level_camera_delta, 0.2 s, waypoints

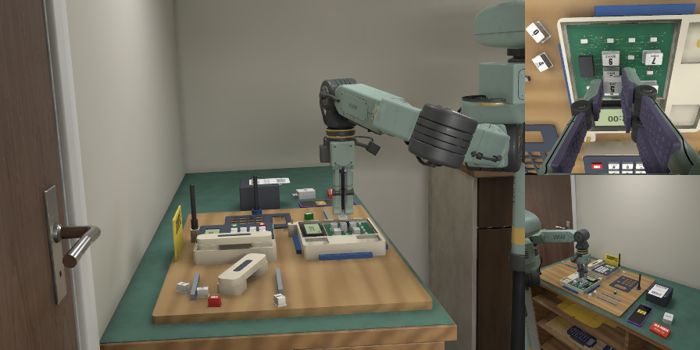R 161 343 1456, -1 100 1, 0 1 -100, 19. Base. Camera 436, -1 18 98, 100 5 0

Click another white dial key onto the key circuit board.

R502508475499497500497 B500500500
